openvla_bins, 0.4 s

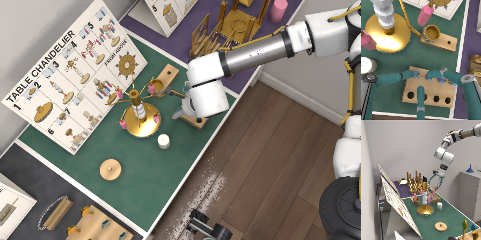R 17 -50 1051, -17 -1 98, 77 -63 13, 29, tips 0 -21 200, 18 10 200, -18 10 200. Base. Camera 1078, -1 -34 -94

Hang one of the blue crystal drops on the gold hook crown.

128 128 129 128 128 128 43 128 128 128 128 128 128 128 128 128 128 128 128
